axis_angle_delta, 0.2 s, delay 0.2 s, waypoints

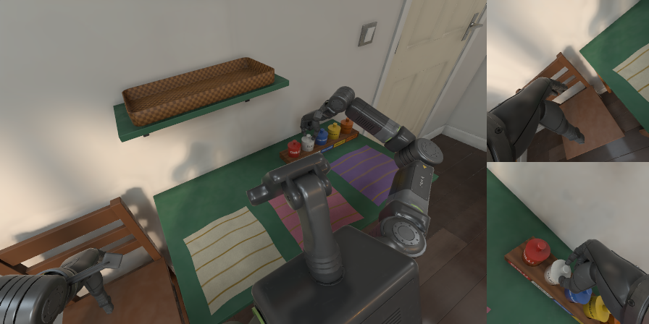R 626 -393 848, 0 -1 -100, 98 18 0, 15, tips 15 26 125, 15 68 125, 7 43 74, -10 40 66, -21 39 59. L 384 411 923, 0 0 -100, -100 0 0, 96, tips 15 12 123, 21 -106 124, 4 -106 125, -13 -107 122, -28 -104 102. Base. Camera 46 190 1416, 69 -30 -66, -48 -87 -10

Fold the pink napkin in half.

right position: -0.2 0.1 2.3; rotation: -0.36 -0.43 0.83 0.5; gripper: 1.7; thumb: 0.0 -0.1 0.0; index: 0.0 0.2 0.0; middle: 0.0 0.0 0.0; little: 0.0 0.0 0.0
left position: 0.0 0.1 0.0; rotation: 0.27 0.91 0.30 0.1
base: 0.0 0.0 0.0
